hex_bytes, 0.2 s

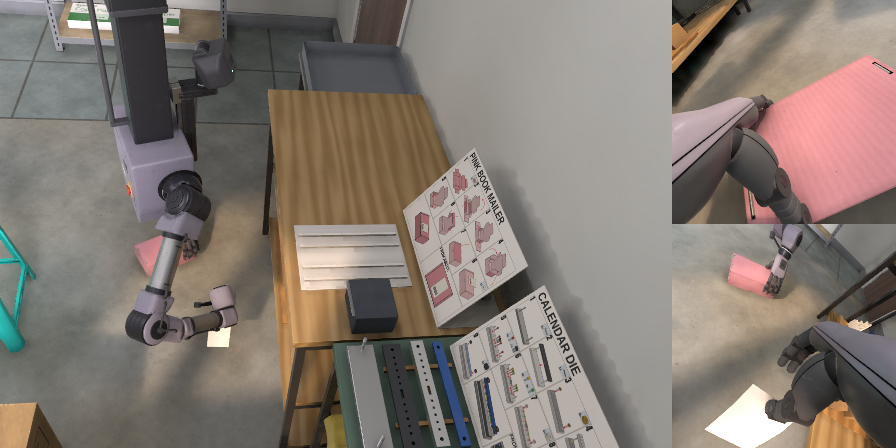R -173 1749 1119, 2 99 -14, -10 14 99, 47, tips 15 16 124, 23 77 125, 5 78 125, -11 40 66, -27 38 59. L -423 1993 1609, -25 97 2, -60 -16 79, 96, tips 15 36 109, 29 -130 107, 5 -127 112, -19 -133 102, -42 -114 94. Base. Camera 2039, 10 73 67, 99 -14 0

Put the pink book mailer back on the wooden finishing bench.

8008008008008008008278008008008008008008008008008008008008008008007D780A79B80475F7FA000800800800800800800800800800800800800800800800800800800
